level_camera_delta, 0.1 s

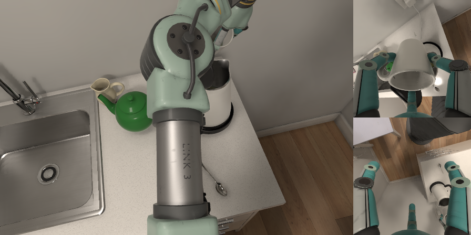R 347 321 100, 0 100 0, -84 0 54, 142, tips 0 -82 147, 71 41 147, -71 41 147. L 73 485 555, -31 92 24, 93 24 26, 72, tips 0 44 146, 39 -23 146, -37 -22 146. Camera 790, -6 85 52, 100 7 0

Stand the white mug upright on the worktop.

R500500499500500500500 L537495463496501499486t501477494i466519487m531513489
